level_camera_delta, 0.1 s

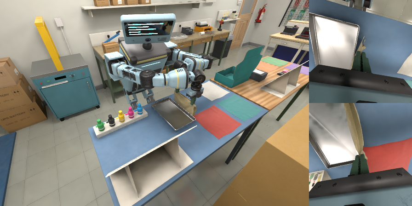R 265 613 758, 0 100 1, 85 -1 53, 3. L 177 614 908, 0 100 0, 84 -1 54, 3. Base. Camera 740, 0 63 78, 100 1 0

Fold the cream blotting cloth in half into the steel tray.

R484505490503500496501 L485504490502500496501 B500500500
